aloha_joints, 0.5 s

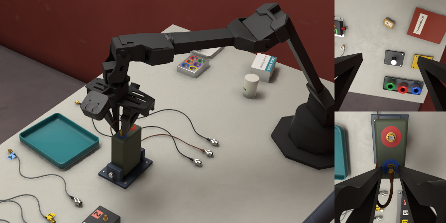R joints 45 34 57 1 90 -43, 422 -103 954, -2 0 -100, -100 3 2, 19. L joints -2 -1 77 4 106 -2, 397 470 1119, -3 -7 -100, 1 100 -7, 66. Camera -73 715 1734, 34 -72 -60, -88 -47 6
[-0.038, -0.022, 1.348, 0.068, 1.852, -0.032, 1.00, 0.786, 0.597, 0.989, 0.013, 1.566, -0.759, 0.29]

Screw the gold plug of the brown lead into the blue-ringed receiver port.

[-0.038, -0.022, 1.348, 0.068, 1.852, -0.032, 1.00, 0.789, 0.597, 0.989, 0.017, 1.575, -1.202, 0.00]
